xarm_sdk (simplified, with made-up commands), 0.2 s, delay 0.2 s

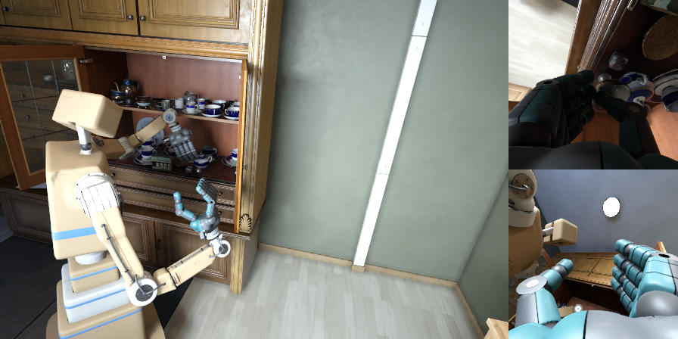R 379 -242 1034, -33 34 88, 79 -42 45, 79, tips 0 -54 180, 43 51 184, 14 51 184, -14 51 184, -43 51 184. L 604 369 921, 35 -16 -92, 38 93 -2, 0, tips 0 14 179, 43 -9 182, 14 -9 182, -14 -9 182, -43 -9 182. Camera 13 -1235 1618, 50 76 -41, 85 -53 6
right.set_servo_cartesian([378.9, -241.7, 1033.8, 27.2, -7.3, -121.9])
right.set_gripper_position(430)
right.move_thumb(0.0, -53.6, 179.9)
right.move_index(42.7, 51.4, 183.5)
right.move_middle(14.2, 51.4, 183.5)
right.move_ring(-14.2, 51.4, 183.5)
right.move_little(-42.7, 51.4, 183.5)
left.set_servo_cartesian([604.1, 368.5, 920.6, -179.0, 22.7, 158.1])
left.set_gripper_position(0)
left.move_thumb(0.0, 13.8, 178.9)
left.move_index(42.7, -8.6, 182.3)
left.move_middle(14.2, -8.6, 182.3)
left.move_ring(-14.2, -8.6, 182.3)
left.move_little(-42.7, -8.6, 182.3)

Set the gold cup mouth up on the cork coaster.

right.set_servo_cartesian([376.5, -254.5, 1026.5, 26.6, -7.4, -121.9])
right.set_gripper_position(435)
right.move_thumb(0.0, -54.2, 179.9)
right.move_index(42.7, 51.2, 183.6)
right.move_middle(14.2, 51.7, 183.6)
right.move_ring(-14.2, 52.4, 183.5)
right.move_little(-42.7, 51.2, 183.6)
left.set_servo_cartesian([597.9, 471.1, 925.4, -192.4, 17.8, 162.1])
left.set_gripper_position(1)
left.move_thumb(0.0, 7.3, 175.9)
left.move_index(42.7, -6.8, 181.5)
left.move_middle(14.2, -6.8, 181.5)
left.move_ring(-14.2, -5.6, 181.3)
left.move_little(-42.7, -6.8, 181.5)
